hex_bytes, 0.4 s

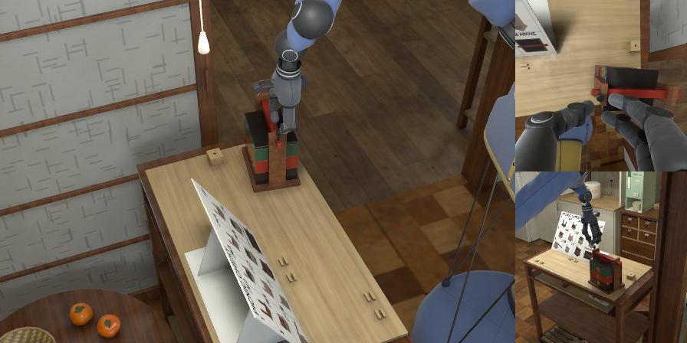R 52 1208 1416, -6 99 14, -20 -14 97, 16, tips 0 -22 176, 15 21 178, -15 12 176. Base. Camera 1478, -1 70 71, 100 1 0

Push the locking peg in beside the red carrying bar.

6AD8304AA9757B97FE9C680076180280089B8018008CB80E8007FF7FD
